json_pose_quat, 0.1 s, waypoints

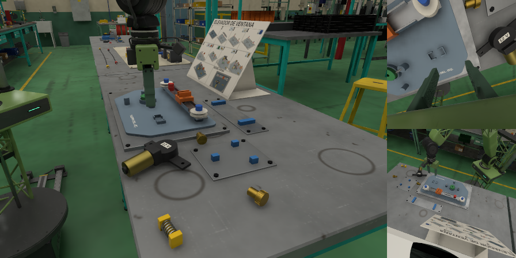R 826 -14 94, -1 0 -100, 54 -84 -1, 60. Base. Camera 1150 -559 301, -32 85 -42, 94 35 -1
{"arm": {"position": [0.826, -0.014, 0.094], "rotation": [0.002, -0.960, -0.281, 0.003], "gripper": 0.060}, "base": [0.000, 0.000, 0.000]}

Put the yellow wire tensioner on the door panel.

{"arm": {"position": [0.884, -0.103, 0.094], "rotation": [0.001, -0.945, -0.328, -0.001]}, "base": [0.000, 0.000, 0.001]}
